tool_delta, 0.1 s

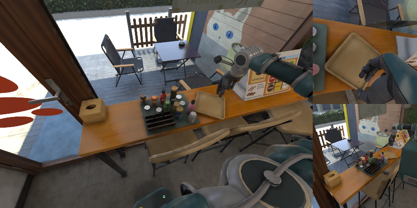R 347 453 454, -14 92 -38, 31 40 86, 22, tips 15 28 124, 24 65 125, 6 65 126, -10 40 66, -21 39 59. Base. Head -25 50. Camera 1583, 0 77 64, 100 0 0

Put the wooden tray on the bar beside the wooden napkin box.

R500498520481501500501t500500500i500500500m500500500r500500500l500499500 B500500500
